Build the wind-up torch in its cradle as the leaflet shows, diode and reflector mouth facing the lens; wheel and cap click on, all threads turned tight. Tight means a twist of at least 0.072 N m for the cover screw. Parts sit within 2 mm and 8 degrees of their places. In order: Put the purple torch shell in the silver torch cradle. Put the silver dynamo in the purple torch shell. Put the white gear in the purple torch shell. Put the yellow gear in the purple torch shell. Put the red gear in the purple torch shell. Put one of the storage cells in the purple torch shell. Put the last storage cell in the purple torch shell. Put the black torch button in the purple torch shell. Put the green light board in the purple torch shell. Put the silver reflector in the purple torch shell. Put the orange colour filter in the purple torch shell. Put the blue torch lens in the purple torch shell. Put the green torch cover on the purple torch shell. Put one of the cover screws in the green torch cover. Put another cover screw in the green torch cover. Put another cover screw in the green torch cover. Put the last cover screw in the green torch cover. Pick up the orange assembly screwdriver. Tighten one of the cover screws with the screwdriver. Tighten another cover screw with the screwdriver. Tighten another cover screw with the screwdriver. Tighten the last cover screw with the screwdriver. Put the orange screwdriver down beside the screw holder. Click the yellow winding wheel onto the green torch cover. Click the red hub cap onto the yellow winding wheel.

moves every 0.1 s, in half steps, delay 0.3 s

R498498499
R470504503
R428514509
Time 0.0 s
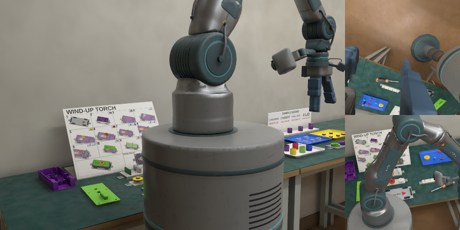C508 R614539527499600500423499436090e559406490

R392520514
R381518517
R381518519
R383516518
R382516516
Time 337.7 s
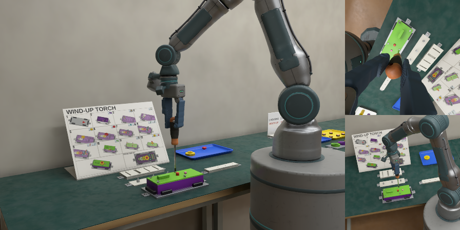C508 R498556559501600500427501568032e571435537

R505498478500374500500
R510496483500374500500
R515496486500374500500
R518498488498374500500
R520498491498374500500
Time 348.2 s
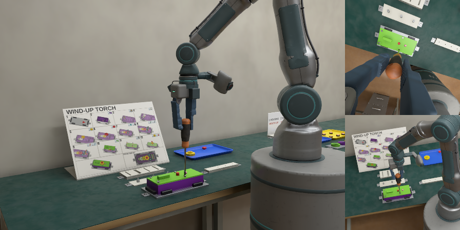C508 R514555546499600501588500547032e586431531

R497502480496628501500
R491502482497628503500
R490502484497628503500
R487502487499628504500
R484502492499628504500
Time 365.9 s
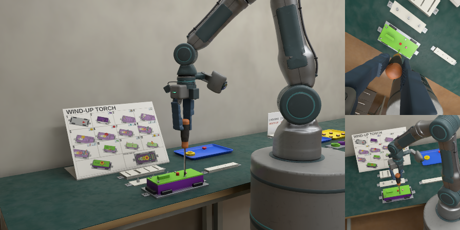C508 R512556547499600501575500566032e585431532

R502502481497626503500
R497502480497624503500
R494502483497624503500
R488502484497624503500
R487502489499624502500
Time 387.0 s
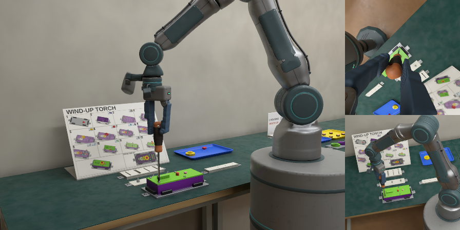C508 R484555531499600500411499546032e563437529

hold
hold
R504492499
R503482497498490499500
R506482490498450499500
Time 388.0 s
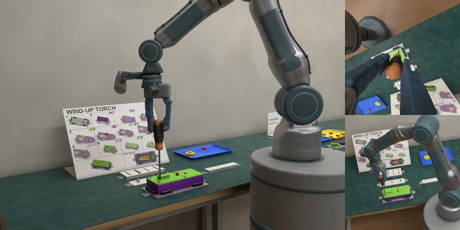C508 R484554528500600500400500504032e564437529

R519496495500374500500
R522498499500374500500
R521498501500374500500
R520498505500374498500
R517496510501374498500
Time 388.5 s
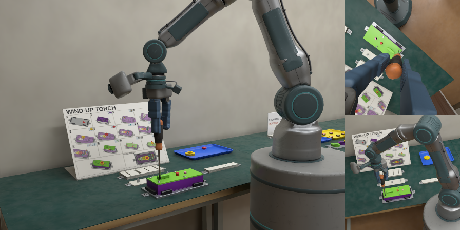C508 R488554526500600500453500412032e566436528

R513498513501374498500
R512498516500374500500
R508498517500374500500
R505498519502374500500
R500498518502374500500
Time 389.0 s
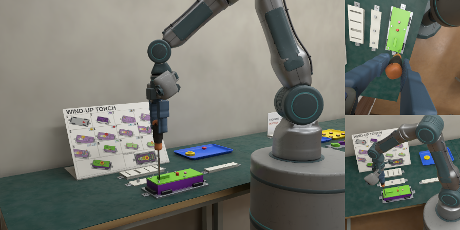C508 R491554528501600500558500419032e569435528

R496498515502374500500
R493496514502374500500
R490498511502374500500
R488498509502374500500
R487498505502374501500
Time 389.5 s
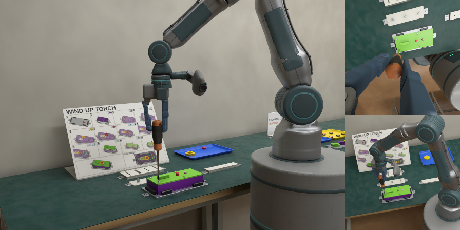C508 R491554532500600500599500517032e569435529

R488496503500380502500
R496498501500422502500
hold
R504498499500496502500
hold
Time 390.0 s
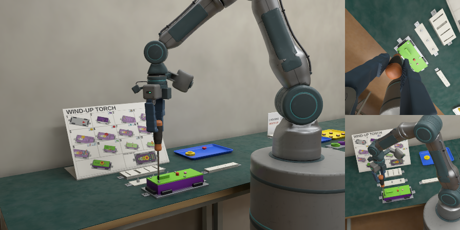C508 R488554534500600500532500595032e566436530

R502496500500498500500
hold
hold
R504502499500502500500
R502506500500506500500
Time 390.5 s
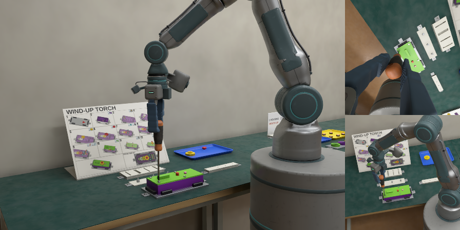C508 R487554534499600500526500596032e567436530

R504506501498512500500
R506504501498526500500
R514504497498562500500
R519502493498600500500
R520502489498620500500
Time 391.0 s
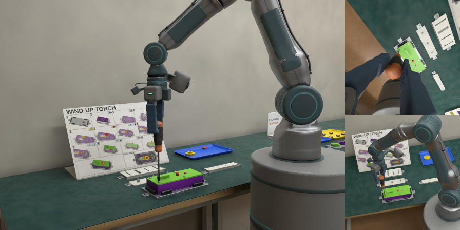C508 R488555534500600500532500595032e566436530

R518502488496620501500
R512502489496592501500
R506502492496562501500
R504502493496544501500
R504502493498542500500
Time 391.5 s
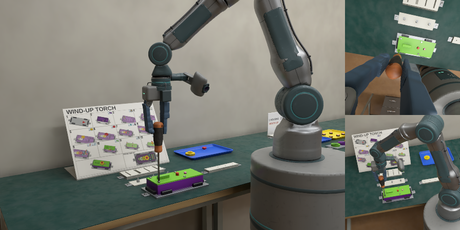C508 R491556533499600501593500535032e568435529

R504502493498542500500
R504502493496548501500
R503502489496574501500
R500502484499604502500
R498502482499620502500
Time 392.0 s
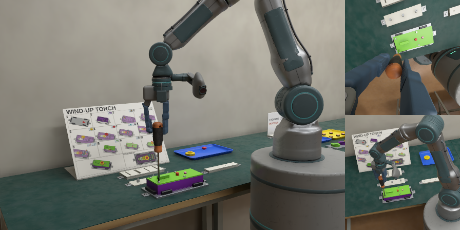C508 R492556531500600501600500496032e569435529

R494502483499624502500
R491502488497624503500
R487502491499624502500
R486502493499624504500
R487502497501626504500
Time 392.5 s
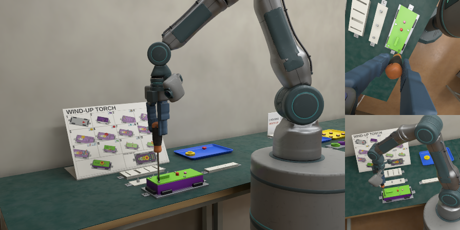C508 R491556527501600501555500417032e568436528

R486502501501626504500
R487502505500624502500
R488502509500624502500
R488502511502624501500
R493502514502626500500
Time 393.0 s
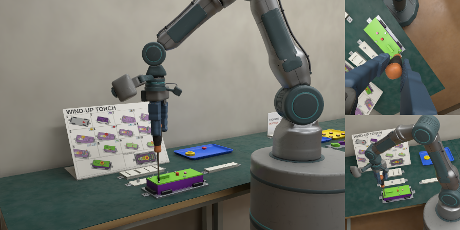C508 R487556526501600499451500413032e565437528

R496502515502626500500
R500502516502626500500
R503502514502616500500
R504502507502576500500
hold
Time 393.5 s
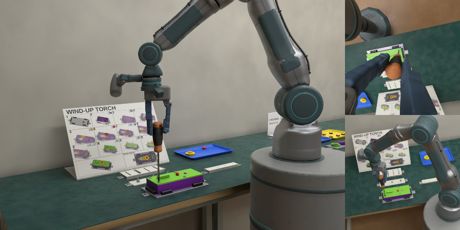C508 R484556529500600499400500504032e562438529

R504502499500506498500
hold
hold
R504492499
R505484497500492498500
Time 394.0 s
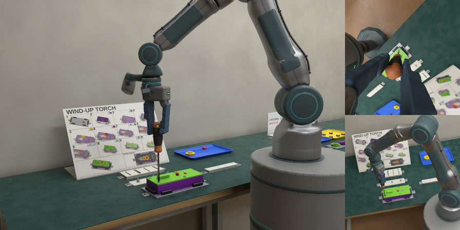C508 R483556531500600500412500547032e562438529

R506482490500450500500
R506490484500404500500
R510496481500378500500
R513498485500374500500
R516496488498376500500
R518496491498376500500
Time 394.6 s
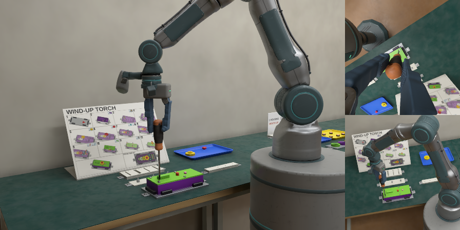C508 R484554529500600500401500515032e564437528

R519498495500374500500
R520498499500374500500
R521498503500374498500
R520498507500374498500
R517498510500374500500
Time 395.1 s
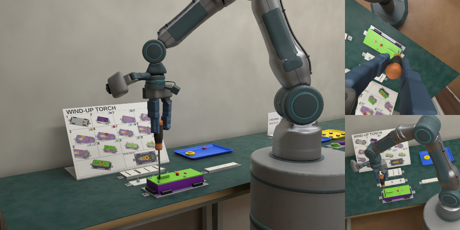C508 R487554526500600500443500418032e566436528

R513498513500374500500
R512498516502374500500
R508498517501374498500
R504498517502374500500
R498498517502374500500
